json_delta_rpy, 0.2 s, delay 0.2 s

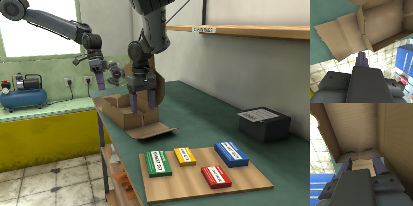R 257 -121 76, 1 0 -100, 100 -1 1, 62. L 212 160 100, 0 -34 -94, -52 -80 29, 0. Base. Camera -169 -836 378, 53 79 -32, 83 -56 -1

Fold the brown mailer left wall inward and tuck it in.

{"left": {"position": {"x": 16.4, "y": 36.3, "z": -14.8}, "rotation": {"roll": 0.3, "pitch": 3.4, "yaw": 9.5}}}
